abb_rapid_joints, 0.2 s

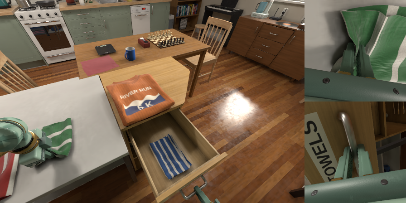R joints 17 54 -94 103 -69 -68 55, 279 -195 634, 84 42 -35, -31 -17 -94, 12. L joints 86 86 -104 123 84 -75 1, 381 415 777, 13 7 -99, 89 43 15, 7. Torso joints 249. Base. Head 0 46. Camera 183 -1 1285, 70 0 -72, 0 -100 0
T_ROB_R: MoveAbsJ [16.7,54.1,-94.5,102.7,-69.2,-67.9,54.7], vmax, fine, tool0;
T_ROB_R: g_MoveTo 11.7;
T_ROB_L: MoveAbsJ [86.4,85.6,-104.4,122.6,84.2,-74.6,1.2], vmax, fine, tool0;
T_ROB_L: g_MoveTo 6.8;
Set_torso [249.3];
Set_base [0.0,0.0,0.0];
Set_head [0.0,45.8];

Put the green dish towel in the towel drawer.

T_ROB_R: MoveAbsJ [16.8,54.0,-94.3,102.7,-69.1,-67.9,54.7], vmax, fine, tool0;
T_ROB_R: g_MoveTo 6.1;
T_ROB_L: MoveAbsJ [86.3,85.4,-104.5,122.1,84.4,-74.4,0.8], vmax, fine, tool0;
T_ROB_L: g_MoveTo 5.9;
